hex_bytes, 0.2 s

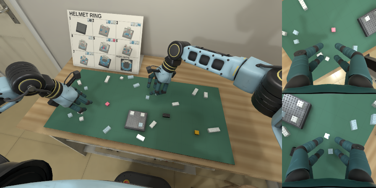R 61 491 391, -37 92 -10, -25 0 97, 27, tips 19 -22 131, 19 21 131, -19 22 131, -19 -22 131. L -235 444 286, 25 93 28, 74 0 -67, 27, tips 19 22 131, 19 -21 131, -19 -21 131, -19 21 131. Base. Head 10 53. Camera 1353, 0 80 59, 100 0 0

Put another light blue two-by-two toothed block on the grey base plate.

7B581184981A7F47E4C1E800800800800800800800800800800800800800800800800800800C15800800800800800800800800800800800800800800800800800
